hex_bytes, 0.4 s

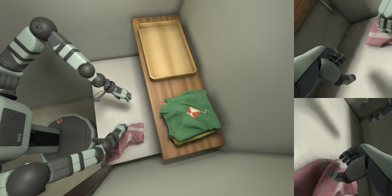R -70 879 77, 15 99 -7, 41 0 91, 38, tips 13 14 104, 18 65 105, 3 65 105, -11 65 102. L -59 801 258, 13 99 -3, -96 14 23, 41, tips 12 -12 104, 17 -66 105, 3 -67 106, -10 -67 102. Base. Camera 965, 9 94 32, 99 -10 0

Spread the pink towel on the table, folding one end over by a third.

80380081D8058007F38898008008008008008008008008008008008008008008008008008007B6800800800800800800800800800800800800800800800
